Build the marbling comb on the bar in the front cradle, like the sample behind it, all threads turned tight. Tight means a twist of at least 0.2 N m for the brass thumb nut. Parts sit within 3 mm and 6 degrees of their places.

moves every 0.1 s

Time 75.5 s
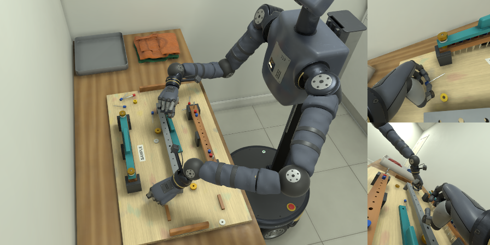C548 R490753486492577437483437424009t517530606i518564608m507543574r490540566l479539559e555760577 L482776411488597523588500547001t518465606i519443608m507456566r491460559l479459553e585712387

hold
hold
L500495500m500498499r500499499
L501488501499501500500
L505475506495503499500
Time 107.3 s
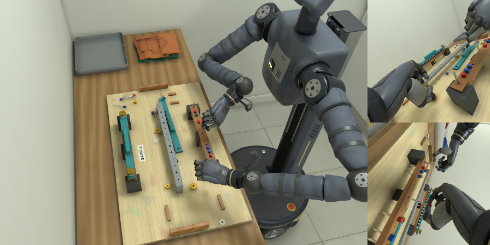C548 R521749477417555510489502401001t518534606i519555608m506545563r490543556l478542551e531743565 L521758425459584535582550474009t517470607i518436608m506457574r490460566l479460559e629700377

Rt501503499i501495497
R500501501500500500500
hold
hold
hold
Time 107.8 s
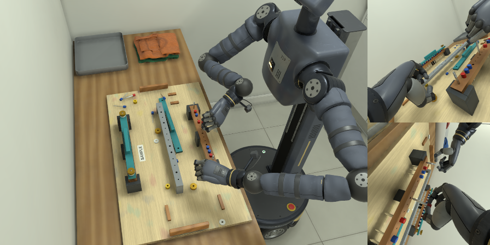C548 R520750477417555510489502401001t519534606i519556608m506545563r490543556l478542551e532743566 L521758425459584535582550474009t517470607i518436608m506457574r490460566l479460559e629700377

R501499498506500499500
R502500496510500499500
R501500496508500500500
R500502499
R500503501
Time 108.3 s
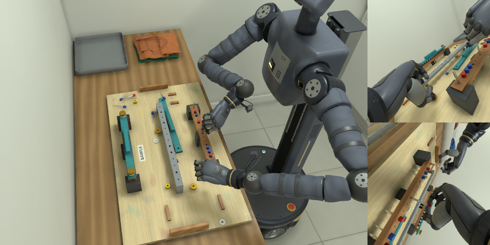C548 R521750476417554516489512401001t519534606i519556608m506545563r490543556l478542551e531742561 L521758425459584535582550474009t517470607i518436608m506457574r490460566l479460559e629700377

R500503501
R500503500
R501503500
hold
R500500500
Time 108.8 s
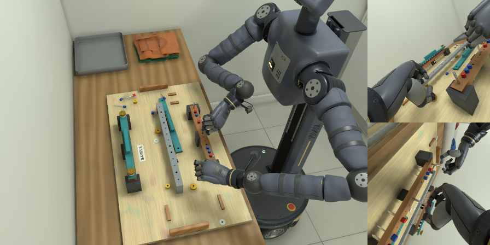C548 R521752476417554516489512401001t519534606i519556608m506545563r490543556l478542551e531743562 L521758425459584535582550474009t517470607i518436608m506457574r490460566l479460559e629700377

hold
hold
hold
R500505500
R500511500
R500517501
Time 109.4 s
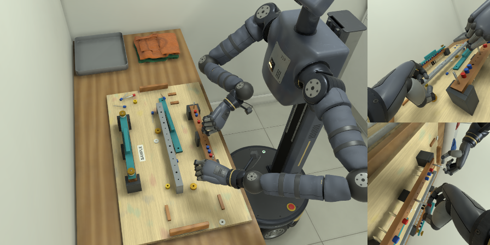C548 R521754476417554515489512401001t519534606i519556608m506545563r490543556l478542551e532743562 L521758425459584535582550474009t517470607i518436608m506457574r490460566l479460559e629700377

R500519501e502503506
R500517501
R500513500
R501510500
R500506500
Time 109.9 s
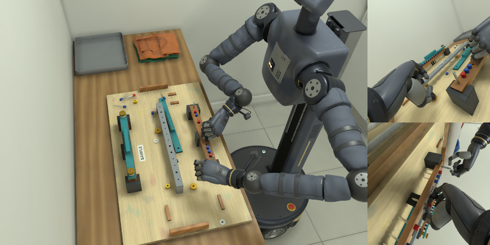C548 R521762476417554516489512401001t519534606i519556608m506545563r490543556l478542551e533745565 L521758425459584535582550474009t517470607i518436608m506457574r490460566l479460559e629700377

R500503500
hold
hold
Ri500496498
Rt500501499i500499499
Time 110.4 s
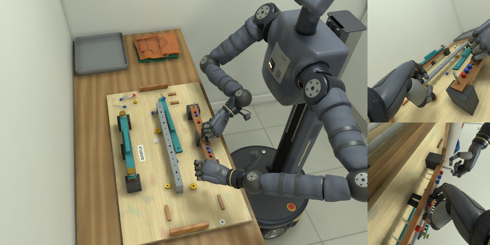C548 R521763476417554515489512401001t519534606i519556608m506545563r490543556l478542551e534745565 L521758425459584535582550474009t517470607i518436608m506457574r490460566l479460559e629700377

Rt500499500i500501500
Rt500497500i500502500
Rt500496502i500503500
Rt500495501i500504499
Rt499497500i499507500m500499505r500498504l501498503
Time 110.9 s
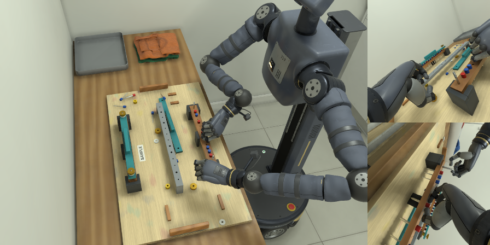C548 R521763476417554515489512401007t519530608i519559608m506545563r490543556l478542551e534745565 L521758425459584535582550474009t517470607i518436608m506457574r490460566l479460559e629700377

Rt499500499i499507500m500498507l500499503
Rm500499509r500498507l500499504
Ri499503500r500499504l500499502
Rm500501504l501498504
Ri500499500r500500502
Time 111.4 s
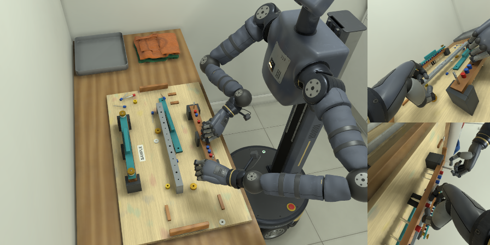C548 R521763476417554515489512401010t518530607i517567608m506544573r490541563l478539557e534745565 L521758425459584535582550474009t517470607i518436608m506457574r490460566l479460559e629700377

Ri500497500r500500502l501500504
R500499500i500498500m500500501r500500502l500500502
R500495500r500500502
R498489502500500499500
R486483509499501496500
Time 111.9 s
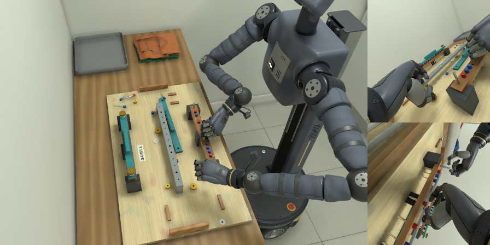C548 R520760476418555515489512401009t518530607i517565608m506544574r490541566l478539559e533745565 L521758425459584535582550474009t517470607i518436608m506457574r490460566l479460559e629700377

R471480518498501494500
R457486526497502491500t500499500
R448494532496502489500
R445501534496502488500
R446504533496503488500e495478543
